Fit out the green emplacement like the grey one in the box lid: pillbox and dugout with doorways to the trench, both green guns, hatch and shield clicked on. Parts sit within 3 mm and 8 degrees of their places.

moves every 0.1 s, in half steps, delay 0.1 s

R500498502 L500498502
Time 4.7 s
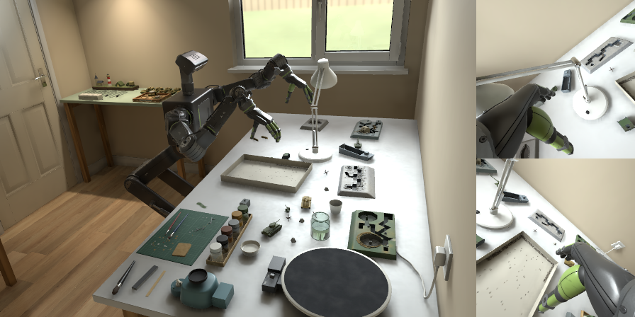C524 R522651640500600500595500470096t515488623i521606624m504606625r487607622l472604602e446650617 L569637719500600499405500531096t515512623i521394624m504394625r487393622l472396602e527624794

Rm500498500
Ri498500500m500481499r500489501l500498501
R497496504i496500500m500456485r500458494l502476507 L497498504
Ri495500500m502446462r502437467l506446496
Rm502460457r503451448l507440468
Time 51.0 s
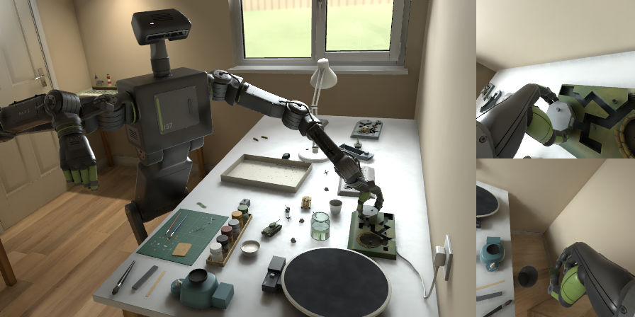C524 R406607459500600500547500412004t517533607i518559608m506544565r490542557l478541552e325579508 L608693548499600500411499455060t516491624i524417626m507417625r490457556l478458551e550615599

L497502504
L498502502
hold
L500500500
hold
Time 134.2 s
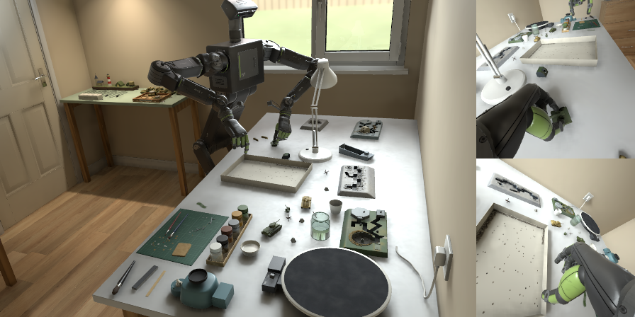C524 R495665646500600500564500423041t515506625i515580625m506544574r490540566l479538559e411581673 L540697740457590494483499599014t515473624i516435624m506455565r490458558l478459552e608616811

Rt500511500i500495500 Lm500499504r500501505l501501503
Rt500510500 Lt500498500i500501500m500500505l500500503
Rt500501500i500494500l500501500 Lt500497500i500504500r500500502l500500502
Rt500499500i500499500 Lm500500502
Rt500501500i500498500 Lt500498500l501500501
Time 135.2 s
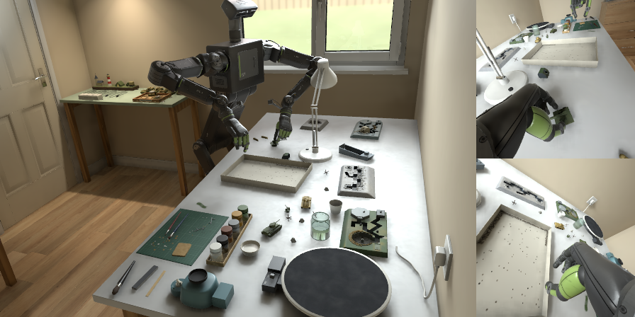C524 R496666647500600500568500427019t515522624i515569625m506543574r490540566l479539559e412581672 L541695741457590494483499599017t515476624i515430625m506457574r490460566l479461559e609613811

R545506572500444498500 L561454553503492484500m500500501e513448576
R546506576500442498500 L569456565506492481500e502458602
R548506577500440500500 L574458570506492479500e489464616
R548508575500438500500 L576458568507492477500e477468618
R546508574500438498500 L574458568507492477500e466468618
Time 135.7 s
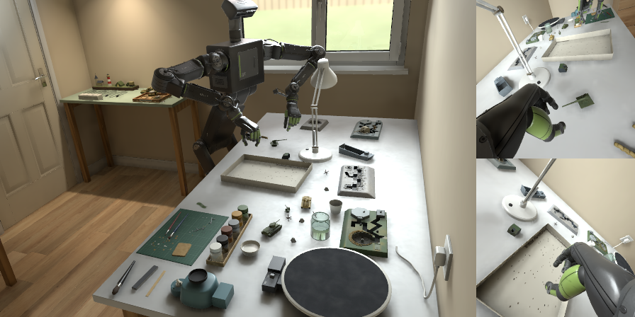C524 R509668667500600500596500473021t515522624i515571625m506544574r490540566l478539560e415590670 L559682755472596495476498597017t515476624i515431625m506457574r490460566l479461559e610600834

R542508576500440500500 L574460568505492476500e455470615
R537508579500440500500 L572462567504492478500e446470608
R535506580500440500500 L569464565506494479500e441476594
R533508580500440500500 L557470552505494483500
R531508582500438498500 L540480536504496489500
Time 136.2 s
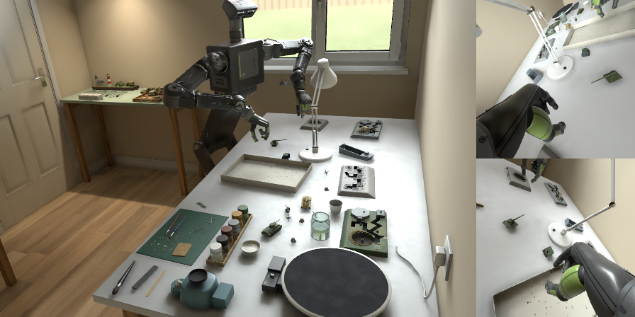C524 R520671688500600500595500530021t515522624i515571625m506544574r490540566l478539560e426607666 L581672773494600498468500595017t515476624i515431625m506457574r490460566l479461559e597592864

R530508584502438498500 L523488519502498492500
R529508581500440500500
R529510581500440500500
R528510583500440500500
R528508583500440500500
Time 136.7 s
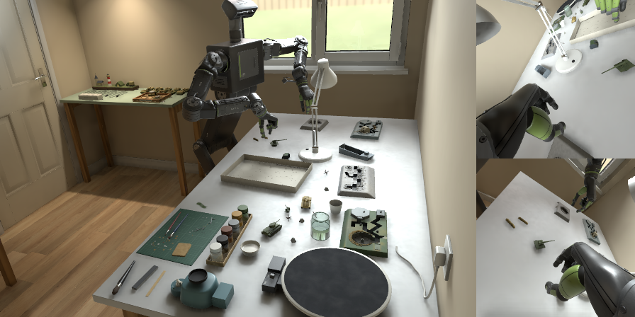C524 R528673709500600500567500574021t515522624i515571625m506544574r490540566l478539560e446623664 L587669778500600500466500594017t515476624i515431625m506457574r490460566l479461559e592591871

R528508583500440500500
R526510583500442500500
R527514581500442498500 L498498502
R521528567502450498500
R515544550502464500500
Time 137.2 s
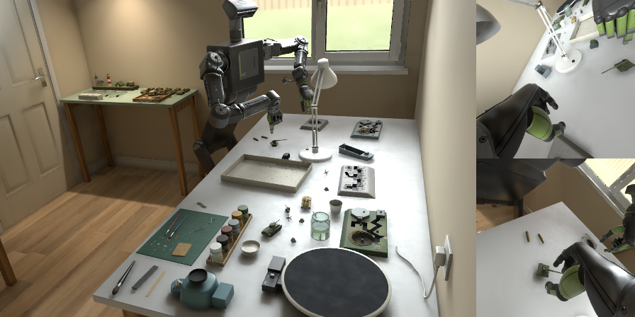C524 R537677734500600500510500599021t515522624i515571625m506544574r490540566l478539560e475634670 L587669778500600500466500594017t515476624i515431625m506457574r490460566l479461559e592591871

R507548528500480500500
R500542508
R496526499
R496510499
hold
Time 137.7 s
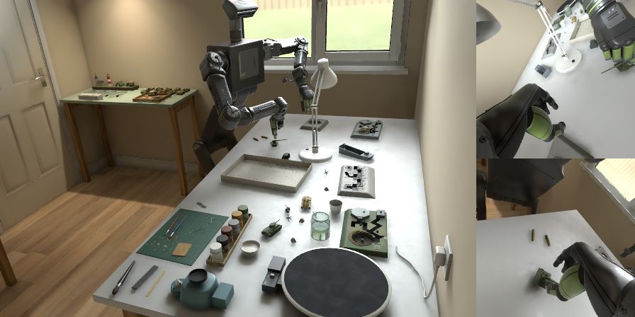C524 R540688741500600500492500600021t515522624i515571625m506544574r490540566l478539560e483639677 L587669778500600500466500594017t515476624i515431625m506457574r490460566l479461559e592591871

hold
hold
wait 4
L496498497
hold
R496498497
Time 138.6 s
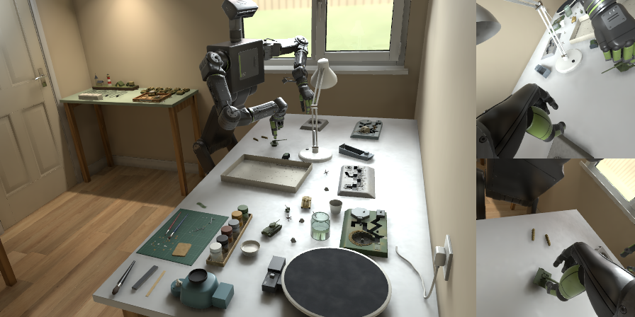C524 R540689741500600500492500600021t515522624i515571625m506544574r490540566l478539560e483639677 L587669778500600500466500594017t515476624i515431625m506457574r490460566l479461559e592591871

hold
R498498500
hold
R498512498500496500500
R497530495500492500500
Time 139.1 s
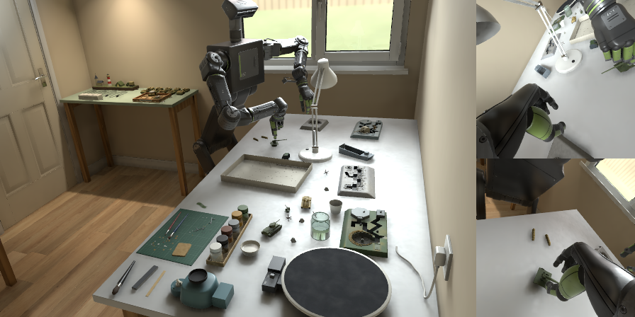C524 R540689741500600500492500600021t515522624i515571625m506544574r490540566l478539560e483639676 L587669778500600500466500594017t515476624i515431625m506457574r490460566l479461559e592591871

R496534497500492498500
R498530498500494498500
R498520498
hold
hold
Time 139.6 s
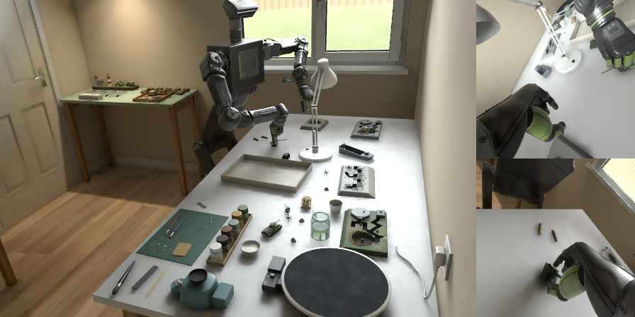C524 R540697740500600500487500599021t515522624i515571625m506544574r490540566l478539560e483641678 L587669778500600500466500594017t515476624i515431625m506457574r490460566l479461559e592591871

Rt500503500i500499500
Rt500505500i500496500
Rt500505500
Rt500504500i500496500
Rt500504500i500496500
Rt500504500i500496500
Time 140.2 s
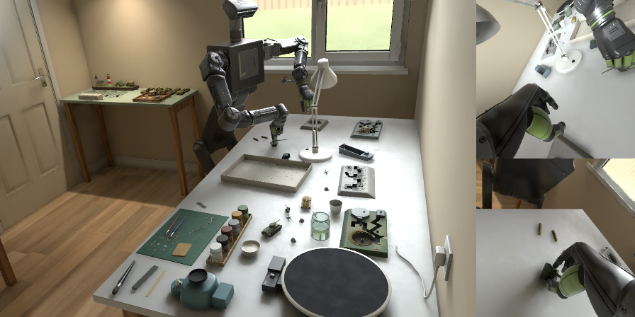C524 R540697740500600500487500599013t515528624i516567625m506544574r490540566l478539560e483641678 L587669778500600500466500594017t515476624i515431625m506457574r490460566l479461559e592591871

Rt500504500i500496500
Rt500504500i500496500
Rt500504500i500496500
Rt500504500i500495500
Rt500503499i500496499m500500499r500500499
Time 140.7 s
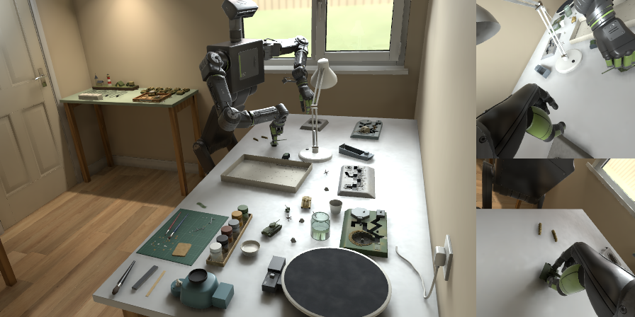C524 R540696740500600500487500599005t515533625i516562626m506544574r490540566l478539560e483641678 L587669778500600500466500594017t515476624i515431625m506457574r490460566l479461559e592591871

Rt501506498i501494498m500500497r500500497l500500497
Rl501500497
R496484497500502500500t501508498i501493498m500500497r500500497
R495466493500506500500t500507498m500500497r500500497l501501498
R491458474500520500500m500500497r500500497l500500498
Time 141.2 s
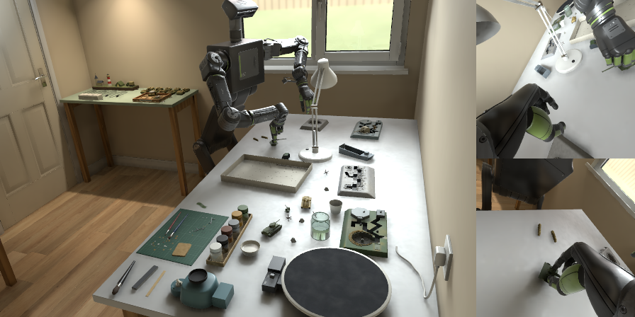C524 R540695740500600500488500599002t516535624i516560625m506544571r490540563l479539557e483641678 L587669778500600500466500594017t515476624i515431625m506457574r490460566l479461559e592591871

R483458452500540500500m500500497r500500497l500500498
R476464434500554500500m500500497r500500497l500500498e416470459
R474468424500560500500t501507498m500500497l500501498
R473470419500562500500m500500497r500501498l500501498
R473472421500562500500t501509497i501491497m500500497l500501498
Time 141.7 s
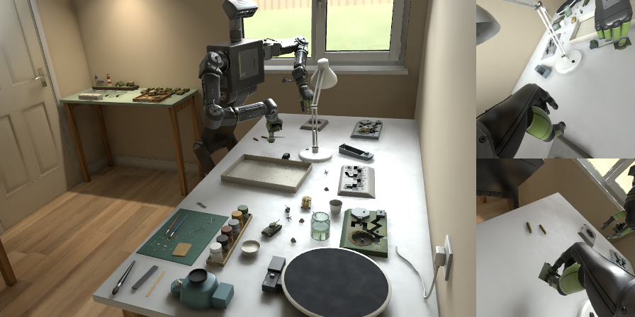C524 R535685726500600500526500597002t515535624i516560625m506544567r491540559l479540554e465634669 L587669778500600500466500594017t515476624i515431625m506457574r490460566l479461559e592591871

R475472422500562500500t501511497i502490497r499501498
R475470422500562500500t501512496i502488496m500501498l500501499
R473472421500562500500t501512496r499501499l500501499
R470474423500562500500t501507498i501493498
R470476423500564500500t501506498r500502499
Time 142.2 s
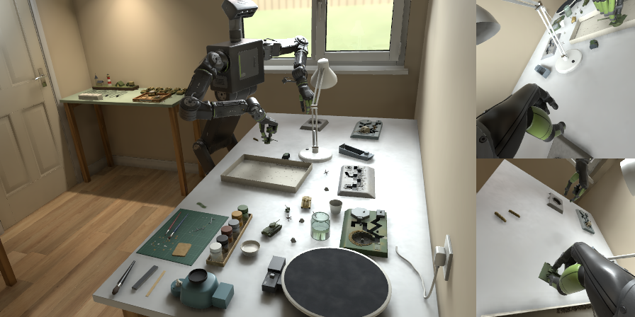C524 R528677702500600500580500560002t515536624i516560625m506545563r490542557l478542551e440621665 L587669778500600500466500594017t515476624i515431625m506457574r490460566l479461559e592591871

R469480420500564502500r500501500
R465484420500562502500
R465488422500562500500m500500501
R462490423498564500500
R463490421498564500500
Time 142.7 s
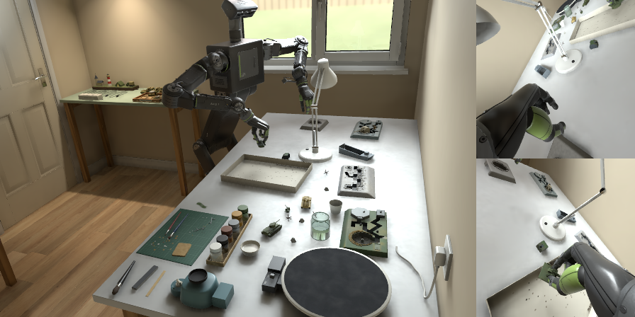C524 R518672680500600500600500504003t515535624i516560625m506545563r490543556l478542551e423606667 L587669778500600500466500594017t515476624i515431625m506457574r490460566l479461559e592591871

R464490424500560500500
R465492428500558500500 L500498500
R471494441500548500500
R480494459500534500500
R488496477500520502500
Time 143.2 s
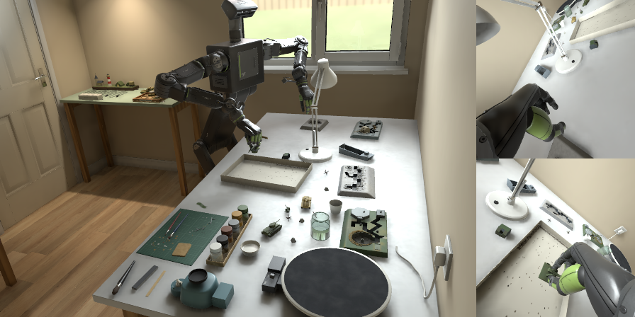C524 R509670661501600500589500454003t515535624i516560625m506545564r490543556l478542551e416594669 L587669778500600500466500594017t515476624i515431625m506457574r490460566l479461559e592591871

hold
hold
hold
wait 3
R502498502
hold
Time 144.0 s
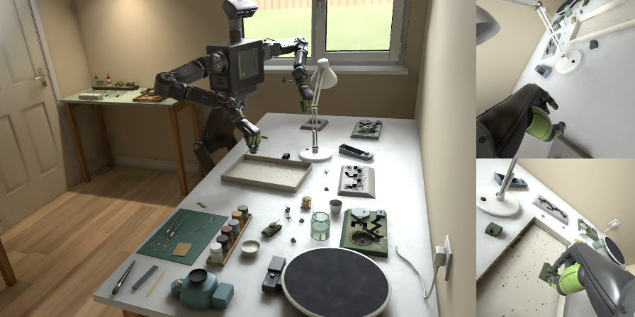C524 R508670659500600500586500449003t515535624i516560625m506545564r490543556l478542551e416594669 L587669778500600500466500594017t515476624i515431625m506457574r490460566l479461559e592591871

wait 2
Lt500502501i500497501m500500502
Lt500511502i500488502m499500513
Lt500520502i503479502m498483537
Lt500529499i507472499m497452546
Lt500523498i505481498m499442533
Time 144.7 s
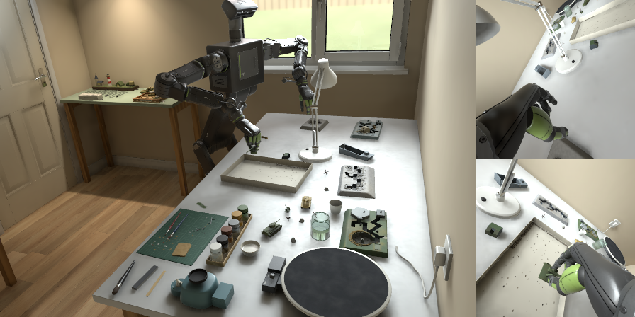C524 R509670659500600500586500450003t515535624i516560625m506545564r490543556l478542551e416594669 L587669778500600500466500594045t515491626i517413628m505449603r490460566l479461559e592591871

Lt500516497i505486497m502455512
Lm503482500
Lt500504499m502493500
hold
Lm500498500 B500497501
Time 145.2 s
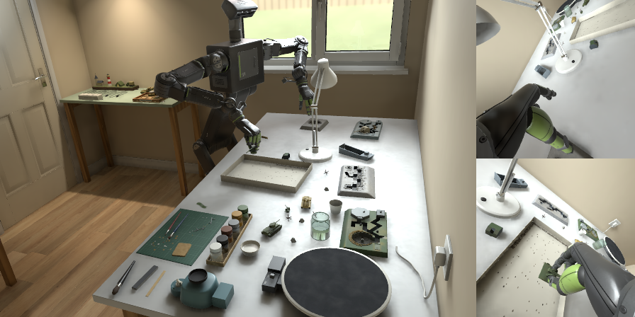C524 R509670659500600500586500450003t515535624i516560625m506545564r490543556l478542551e416594669 L587669778500600500466500594096t515512623i523396625m506395625r490460566l479461559e592591871

B501490505
R498500500 B501482510
B501474514
B502466518
B503459522
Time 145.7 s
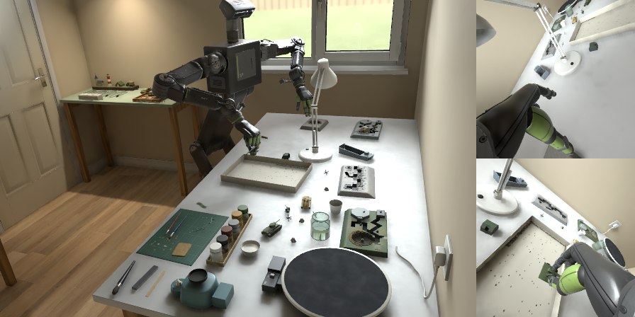C524 R508670653500600500588500452003t515535624i516560625m506545564r490543556l478542551e415594661 L582669774500600500463500593096t515512623i523396625m506394625r490460566l479461559e585591867

B503453525
B504448528
B504444531
B504441532
B505439533
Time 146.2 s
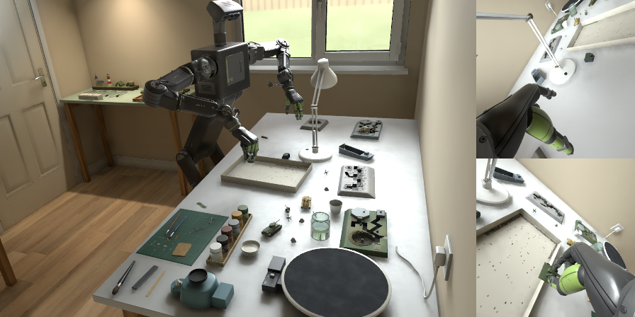C524 R505670632500600500593500462003t515535624i516560625m506545564r490543556l478542551e412594632 L566669761500600500453500588096t515512623i523396625m506394625r490460566l479461559e561591855

B505438534
B505438534
B505439533
B504442531
B504446529
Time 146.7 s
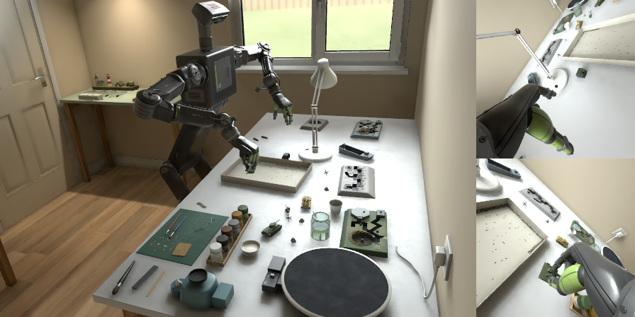C524 R505670607500600500597500474003t515535624i516560625m506545564r490543556l478542551e413594595 L548669742500600500442500582096t515512623i523396625m506394625r490460566l479461559e531591835

B504450527
B503456524
B502463520
B502470516
B501477512
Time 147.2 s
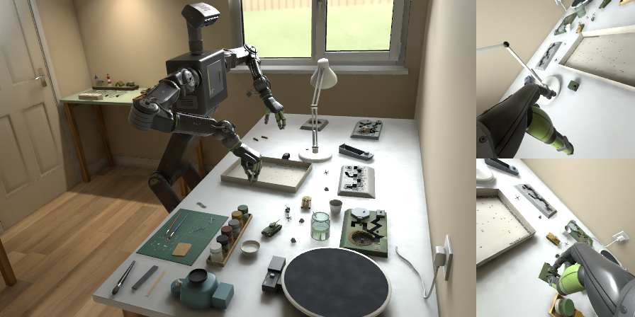C524 R506670588500600500599500483003t515535624i516560625m506545564r490543556l478542551e416594567 L538669727500600500435500576096t515512623i523396625m506394625r490460566l479461559e511591817

B501486508
B500494503
hold
hold
Rt502506499l500499501
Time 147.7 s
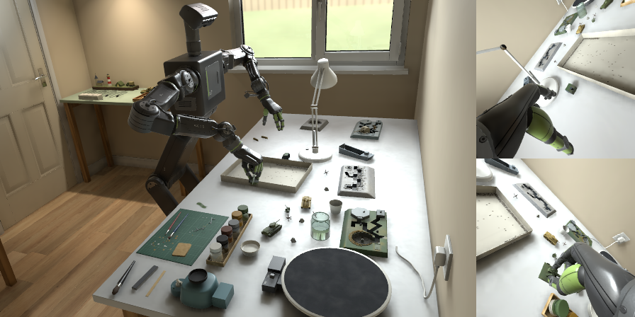C524 R507670585500600500599500485003t515535624i516560625m506545564r490543556l478542551e418594560 L536669724500600500434500575096t515512623i523396625m506394625r490460566l479461559e505591812

hold
hold
hold
hold
hold
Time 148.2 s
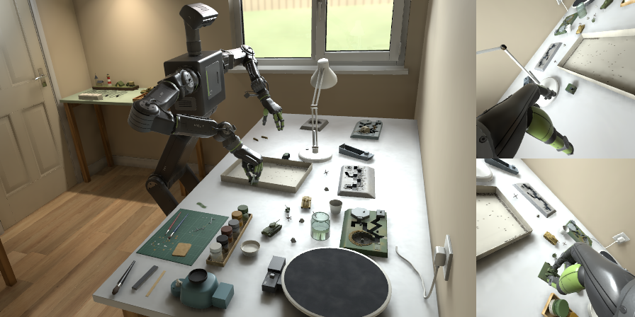C524 R507670585500600500599500485003t517535624i516560625m506545564r490543557l478541552e417594560 L535669724500600500434500575096t515512623i523396625m506394625r490460566l479461559e506591812

Rt500507498 L506502489500512500500t500496501i501504500m500505500
L511508474500526500500t500488501i501512500m500512500
L518512461500538500500t500488501i500510500m500512500
L524516452500548500500t500487500i500507499m500512500
L527518444500554500500t500488500i500509499m500512500
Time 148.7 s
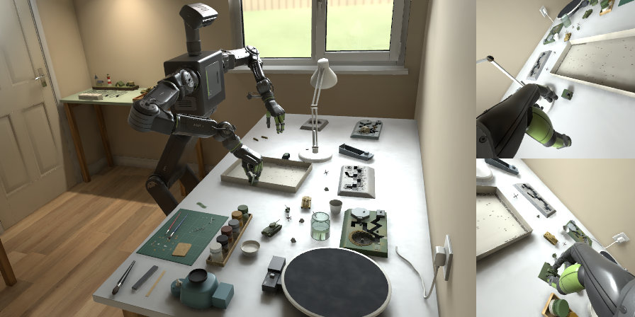C524 R507670585500600500599500485003t516535624i516560625m506545564r490543557l478541552e417594560 L538671719500600500448500585081t515502624i524407626m506404625r490460566l479461559e513591808

L528518442500556500500t500496500i500500499m500503500
L527518444500558500500t500494500i500504500m500503500e572500433
L527518444500558500500i500506500m500505500e565508431
L525522444498558500500i500506500m500505500e560516426
L525526446498554500500t500499500i500501500m500501500e549530430
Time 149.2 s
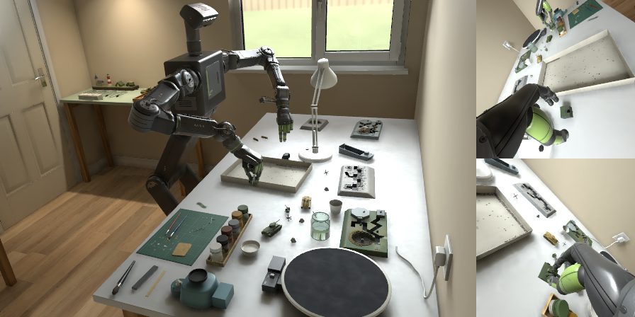C524 R507670585500600500599500485003t516535624i516560625m506545564r490543557l478541552e417594560 L547677701500600501504499600058t515490624i524416625m506416625r490460566l479461559e533591791

L516540458498542500500t500492499i500503500m500503499r500500499e534542440
L509550473498528500500t500501500i500501500m500501500r500500501
L502548488498514500500t500494500i500505500m500504500r500500499
L498536500t500502500i500500501m500500501r500500501
L497520504i500499500
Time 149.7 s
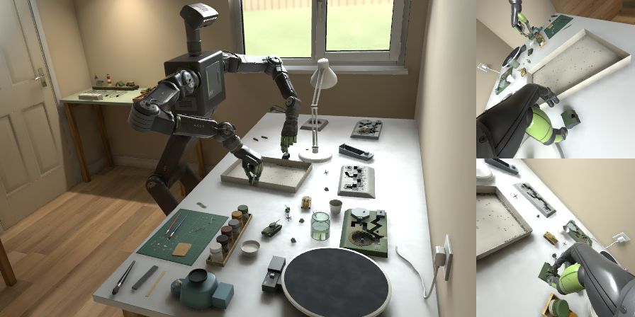C524 R507670585500600500599500485003t516535624i516560625m506545564r490543557l478541552e417594560 L550688692499600500532500595052t515486624i524419625m506419625r490460566l479461559e542601776

Lt500503500i500499500m500499500
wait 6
L500498502
L499498504
L499498506
L499498504
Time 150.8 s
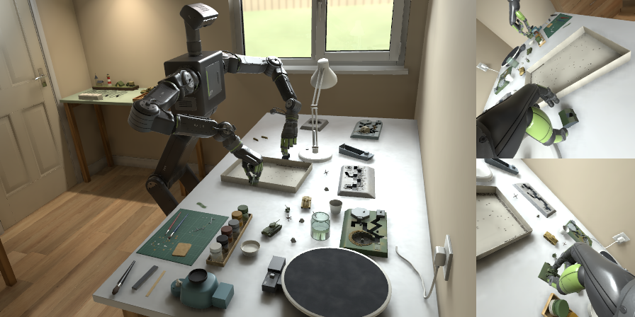C524 R507670585500600500599500485003t516535624i516560625m506545564r490543557l478541552e417594560 L550690693500600499532501595054t515488624i524419626m506419625r490460566l479461559e541603776

hold
hold
L496516501
L493532503502500498500
L495532503
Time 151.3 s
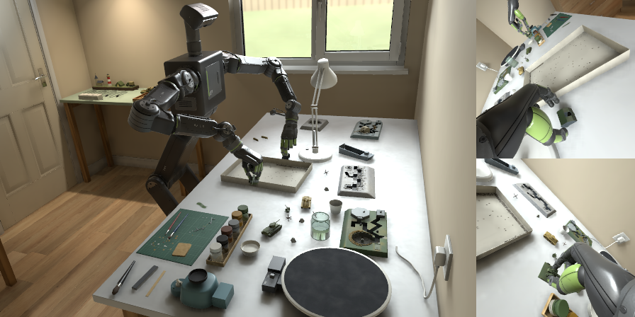C524 R507670585500600500599500485003t516535624i516560625m506545564r490543557l478541552e417594560 L550693693500600500532500595054t515488624i524419626m506419625r490460566l479461559e541604776

L497526504
L498514502
hold
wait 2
Lt500494500i500505500m500505500
hold
